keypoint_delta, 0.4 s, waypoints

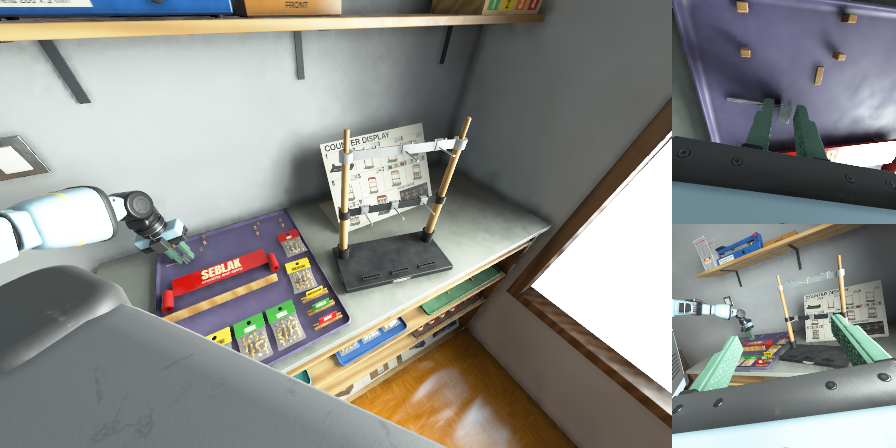R 458 291 94, -70 -18 69, 70 1 71, 101. L -455 558 470, 19 98 6, 93 -20 31, 24. Base. Head 21 42. Camera 585, 0 67 74, 100 0 0

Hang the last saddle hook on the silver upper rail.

R500500500 L500500500478505493522496508 B500500500
